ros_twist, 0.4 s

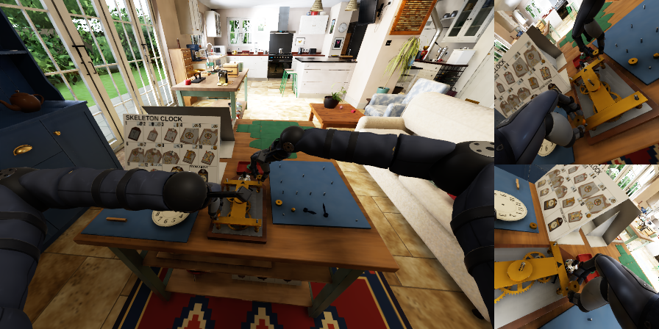R 611 -11 102, 0 0 -100, 72 69 0, 16, tips 15 31 124, 24 61 125, 6 62 125, -11 43 56, -22 41 51. L 440 118 102, 0 0 -100, -100 -6 0, 16, tips 15 -33 123, 24 -63 125, 6 -63 125, -10 -43 56, -22 -42 51. Base. Camera 138 5 510, 80 5 -60, 6 -100 0

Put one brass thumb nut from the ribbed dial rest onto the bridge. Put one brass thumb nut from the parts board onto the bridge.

right_twist: {linear: {x: -0.002, y: 0.002, z: 0.000}, angular: {x: 0.00, y: 0.00, z: 0.00}}
right_gripper: {position: 0.001}
right_thumb: {thumb_x: 0.000, thumb_y: 0.000, thumb_z: 0.000}
right_index: {index_x: 0.000, index_y: 0.000, index_z: 0.000}
right_middle: {middle_x: 0.000, middle_y: 0.000, middle_z: 0.000}
right_ring: {ring_x: 0.000, ring_y: 0.000, ring_z: 0.000}
right_little: {little_x: 0.000, little_y: 0.000, little_z: 0.000}
left_twist: {linear: {x: 0.000, y: 0.000, z: 0.000}, angular: {x: 0.00, y: 0.00, z: 0.00}}
left_gripper: {position: 0.001}
left_thumb: {thumb_x: 0.001, thumb_y: 0.000, thumb_z: 0.003}
left_index: {index_x: -0.002, index_y: 0.003, index_z: -0.002}
left_middle: {middle_x: 0.000, middle_y: 0.000, middle_z: 0.000}
left_ring: {ring_x: 0.000, ring_y: 0.000, ring_z: 0.000}
left_little: {little_x: 0.000, little_y: 0.000, little_z: 0.000}
cmd_vel: {linear: {x: 0.000, y: 0.000}, angular: {z: 0.000}}
